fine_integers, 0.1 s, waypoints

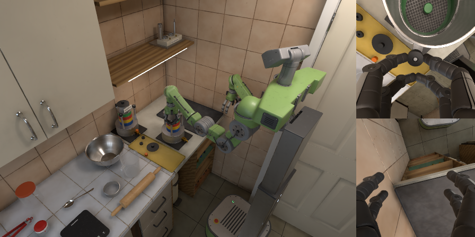R 445 -295 190, 0 0 -100, 8 100 0, 105, tips 19 -61 146, 18 61 146, -18 61 147, -18 -61 147. L 609 188 232, 0 0 -100, -64 -77 0, 21, tips 18 18 146, 18 -19 146, -18 -5 140, -18 6 141. Base. Camera -243 982 1221, 54 -55 -63, -71 -70 0
44467,-29515,18975,-1215,-31360,71,10543,1879,-6079,14627,1842,6064,14647,-1842,6099,14720,-1842,-6098,14682,60890,18793,23226,29562,-10606,-31,2096,1827,1788,14554,1842,-1908,14572,-1842,-475,14034,-1842,558,14094,0,0,0

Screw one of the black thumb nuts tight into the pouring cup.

44488,-29455,19010,-1200,-31361,109,10631,1845,-6124,14623,1842,6092,14726,-1842,6137,14706,-1842,-6165,14671,61003,18979,23246,28976,-12129,-55,635,1891,-849,13222,1842,1894,12372,-1842,1670,12730,-1842,-1641,12744,8,-20,-5
